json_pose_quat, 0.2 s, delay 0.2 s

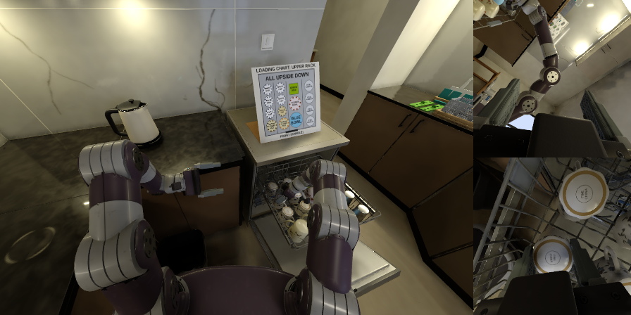R 535 -253 616, 11 38 -92, 81 -56 -14, 53. L 405 67 953, 12 -99 3, 53 9 84, 94. Base. Head 0 43. Camera 26 0 1416, 73 0 -68, 0 -100 0
{"right": {"position": [0.535, -0.253, 0.616], "rotation": [0.150, -0.874, -0.442, -0.137], "gripper": 0.053}, "left": {"position": [0.405, 0.067, 0.953], "rotation": [0.699, 0.657, 0.236, -0.157], "gripper": 0.094}, "base": [0.000, 0.000, 0.000], "head": [0.001, 0.751]}

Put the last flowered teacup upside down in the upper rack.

{"right": {"position": [0.535, -0.254, 0.616], "rotation": [0.150, -0.874, -0.442, -0.136], "gripper": 0.076}, "left": {"position": [0.406, 0.067, 0.953]}}
